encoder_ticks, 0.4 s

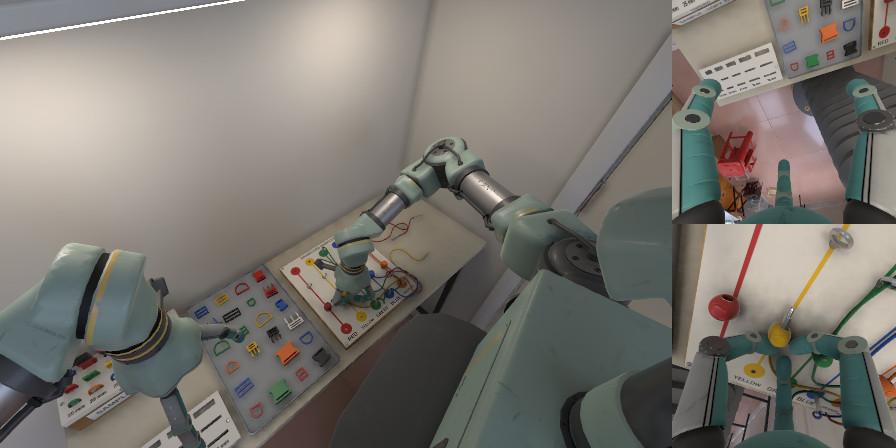R joints 80 45 -112 117 -134 81 -23, 397 -213 781, -1 0 -100, -21 -98 0, 15, tips 0 -16 133, 14 8 133, -13 7 132. L joints 110 42 -93 120 -108 112 -48, 405 172 1070, 0 0 -100, 0 -100 0, 142, tips 0 82 147, 71 -41 147, -71 -41 147. Torso joints 366. Base. Camera 159 149 1537, 43 -54 -73, -78 -62 -1
2961,2560,774,3384,528,2967,1784,15,0,-16,133,14,8,133,-13,7,132,3305,2522,989,3413,819,3319,1498,142,0,82,147,71,-41,147,-71,-41,147,366,0,0,2048

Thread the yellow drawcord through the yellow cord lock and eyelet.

3003,2557,781,3377,568,2984,1726,15,0,-15,133,14,8,133,-12,7,132,3305,2522,989,3412,819,3319,1498,142,0,82,147,71,-41,147,-71,-41,147,366,0,0,2048
